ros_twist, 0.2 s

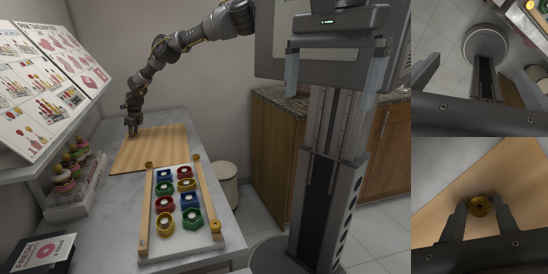R 360 -829 26, 17 -24 -96, -81 -58 0, 39. L 321 138 396, 0 0 -100, 0 -100 0, 110. Base. Camera 681 302 506, -52 -73 -44, -79 61 -8

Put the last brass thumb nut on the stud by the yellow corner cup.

right_twist: {linear: {x: 0.000, y: 0.000, z: 0.000}, angular: {x: 0.00, y: 0.00, z: 0.00}}
right_gripper: {position: 0.022}
left_twist: {linear: {x: 0.000, y: 0.000, z: 0.000}, angular: {x: 0.00, y: 0.00, z: 0.00}}
left_gripper: {position: 0.110}
cmd_vel: {linear: {x: 0.000, y: 0.000}, angular: {z: 0.00}}
